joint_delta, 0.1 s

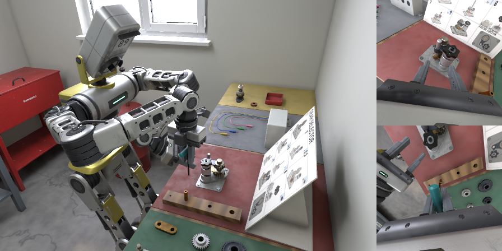R joints 104 33 -89 91 -78 98 -23, 465 -135 184, 0 0 -100, 99 -14 0, 15. L joints 100 -9 -114 103 -124 107 139, 427 -19 81, 76 36 -54, 43 -90 0, 46. Torso joints 412. Camera 744 -724 680, -36 79 -50, 91 40 -3

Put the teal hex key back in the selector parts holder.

R478538497529484489398486 L544631503642516412466524
